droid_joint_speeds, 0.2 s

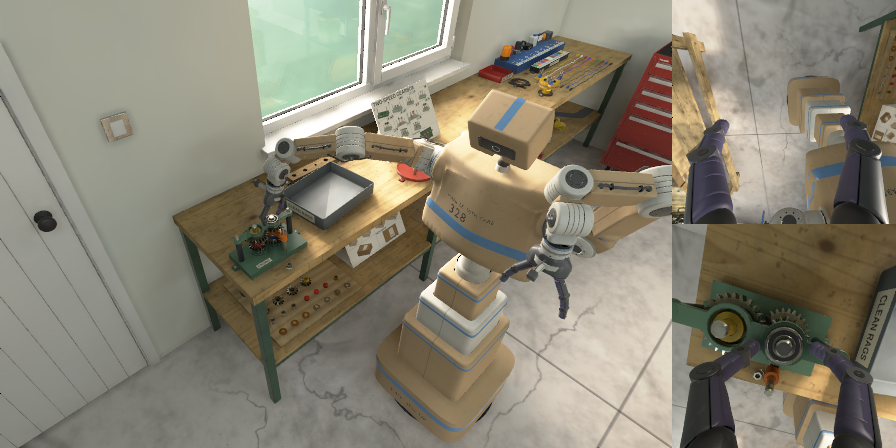R joints 118 15 127 58 48 42 -11, 472 -587 146, 5 -20 -98, -97 -25 0, 58, tips 0 -37 146, 0 38 147. L joints 165 24 -133 98 -84 61 -128, 328 281 367, 0 0 -100, 0 -100 0, 126, tips 0 75 146, 0 -74 147. Torso joints 452. Base. Camera 1105 427 1151, -51 -55 -66, -73 68 0

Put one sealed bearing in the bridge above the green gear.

[0.09, 0.00, -0.04, 0.01, 0.04, 0.07, -0.01, 0.50, 0.000, -0.011, 0.000, 0.000, 0.013, -0.002, 0.00, 0.00, 0.00, 0.00, 0.00, 0.00, 0.00, 0.00, 0.000, 0.000, 0.000, 0.000, 0.000, 0.000, 0.000, 0.000, 0.000, 0.00]
